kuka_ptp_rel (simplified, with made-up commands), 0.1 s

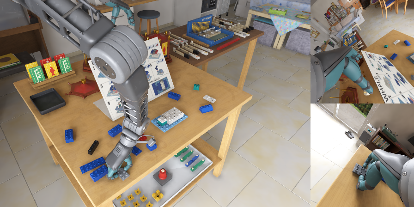R joints 41 65 -114 86 -95 55 23, 130 -461 -5, 0 0 -100, -100 -3 0, 17, tips 16 23 106, 17 67 107, 7 44 73, -10 40 65. L joints 69 17 -84 112 34 -97 88, 457 -51 377, 0 0 -100, -100 0 0, 96, tips 15 12 123, 21 -106 124, 4 -106 125, -13 -107 122. Torso joints 537. Base. Camera -103 -931 747, 51 59 -62, 76 -65 0

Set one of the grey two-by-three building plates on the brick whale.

R: GRIP(1.2)
R: SET_thumb({thumb_x 1.1, thumb_y 1.3, thumb_z -0.9})
R: SET_index({index_x 1.0, index_y -1.7, index_z -1.0})
R: SET_middle({middle_x 0.0, middle_y 0.1, middle_z -1.2})
R: SET_ring({ring_x 0.0, ring_y 0.0, ring_z -1.2})
